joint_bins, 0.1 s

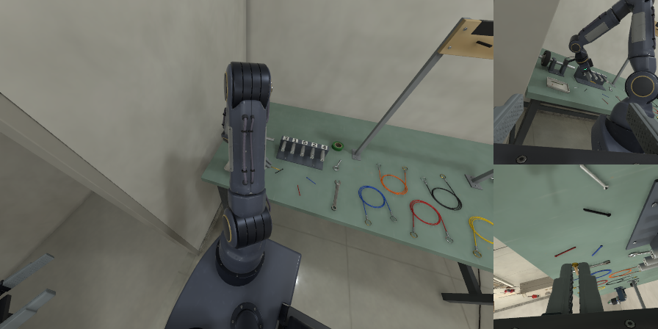R joints 44 20 -12 113 -53 69 -13, 99 -527 906, -72 -13 -68, 1 -98 18, 6. L joints 19 32 10 101 51 89 69, 407 91 1082, -25 -97 -7, -91 21 35, 110. Torso joints 503. Camera 2 -68 1509, 25 -55 -80, -91 -41 0

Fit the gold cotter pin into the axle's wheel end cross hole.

123 122 128 123 128 130 145 8 128 128 128 128 128 128 128 255 128
